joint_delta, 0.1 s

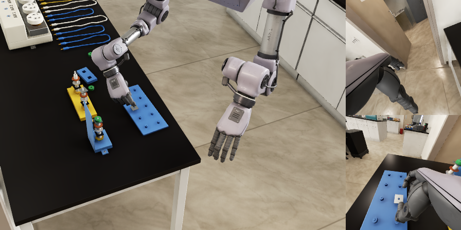R joints -15 14 105 53 -81 -37, 290 -206 60, -36 25 -90, 68 73 -7, 24, tips 15 19 108, 23 73 110, 5 44 74, -11 40 66, -27 37 59. L joints 13 7 122 6 -98 4, 494 297 316, 0 0 -100, -100 0 0, 96, tips 15 12 123, 26 -105 124, 5 -106 125, -16 -106 122, -40 -102 103. Torso joints 613. Base. Camera 1338 602 1285, -62 -36 -70, -55 84 5

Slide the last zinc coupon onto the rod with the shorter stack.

R527467450476468429501t501500500i500499500m500500500r500500500l500500500 L500501500502500501500 B500500500
